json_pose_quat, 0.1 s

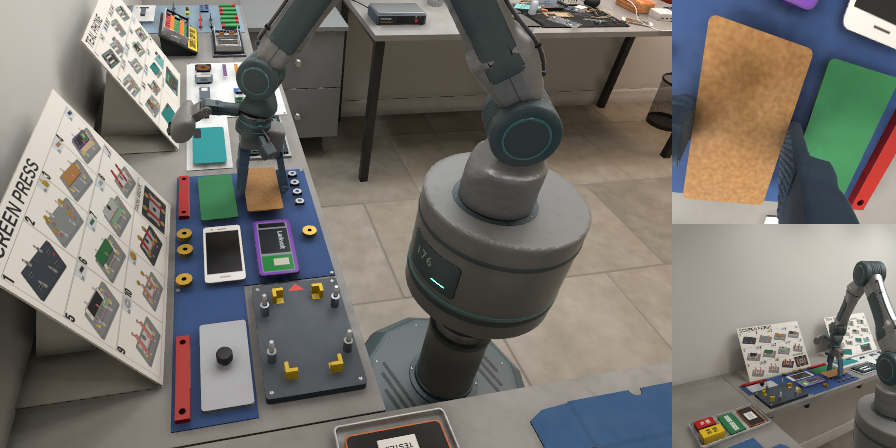R 464 -282 28, 16 -5 -99, 95 -28 17, 70. Base. Camera 754 540 657, -41 -65 -64, -87 49 6
{"arm": {"position": [0.464, -0.282, 0.028], "rotation": [0.069, 0.798, 0.596, 0.049], "gripper": 0.070}, "base": [0.000, 0.000, 0.000]}

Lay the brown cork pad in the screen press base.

{"arm": {"position": [0.465, -0.278, 0.065], "gripper": 0.068}}
